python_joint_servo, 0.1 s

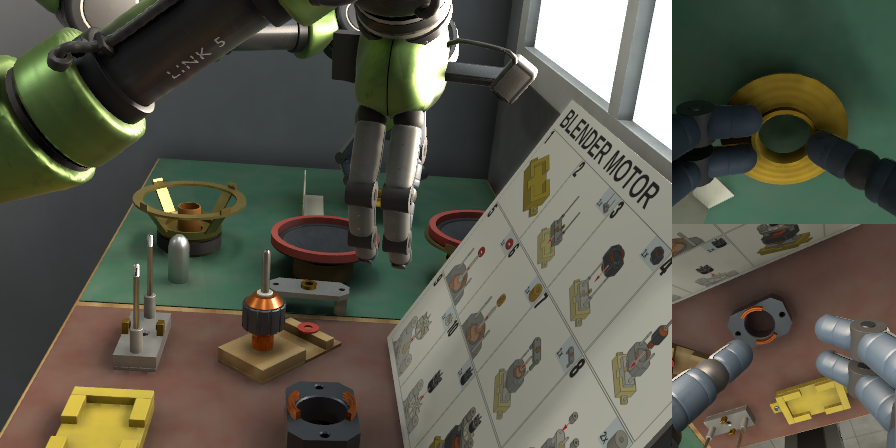R joints 2 36 91 43 -108 124, 658 -168 218, 4 2 -100, -27 -96 -3, 36, tips 0 -27 145, 12 26 147, -12 26 147. L joints 27 42 49 37 -74 111, 694 462 30, 0 0 -100, 80 -60 0, 23, tips 0 20 128, 12 -19 130, -12 -21 130. Torso joints 600. Base. Camera 602 -754 437, 3 94 -35, 100 0 7
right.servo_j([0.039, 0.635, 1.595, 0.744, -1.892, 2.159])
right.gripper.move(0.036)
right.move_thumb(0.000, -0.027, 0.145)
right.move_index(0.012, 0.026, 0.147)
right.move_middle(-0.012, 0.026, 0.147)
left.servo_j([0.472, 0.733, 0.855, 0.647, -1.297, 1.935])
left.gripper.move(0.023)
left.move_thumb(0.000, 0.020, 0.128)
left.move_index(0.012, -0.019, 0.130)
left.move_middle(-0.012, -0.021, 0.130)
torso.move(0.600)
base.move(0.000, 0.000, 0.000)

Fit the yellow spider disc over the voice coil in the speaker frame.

right.move_index(0.012, 0.026, 0.146)
right.move_middle(-0.012, 0.026, 0.146)
left.servo_j([0.469, 0.679, 1.085, 0.620, -1.428, 2.059])
left.gripper.move(0.008)
left.move_thumb(0.000, 0.016, 0.126)
left.move_index(0.012, -0.016, 0.129)
left.move_middle(-0.012, -0.018, 0.129)
